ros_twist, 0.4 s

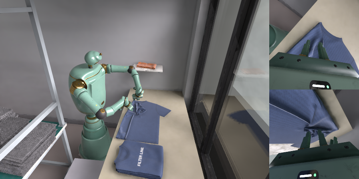R 440 60 905, 12 56 -82, -88 45 18, 26. L 432 271 903, -34 49 -81, 82 57 0, 28. Base. Camera 884 -1257 1877, -26 84 -47, 96 30 1

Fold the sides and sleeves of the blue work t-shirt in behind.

right_twist: {linear: {x: 0.061, y: 0.120, z: -0.035}, angular: {x: -0.13, y: -0.16, z: -0.25}}
right_gripper: {position: 0.026}
left_twist: {linear: {x: -0.006, y: 0.102, z: -0.042}, angular: {x: 0.04, y: 0.03, z: 0.38}}
left_gripper: {position: 0.031}
cmd_vel: {linear: {x: 0.000, y: 0.000}, angular: {z: 0.000}}
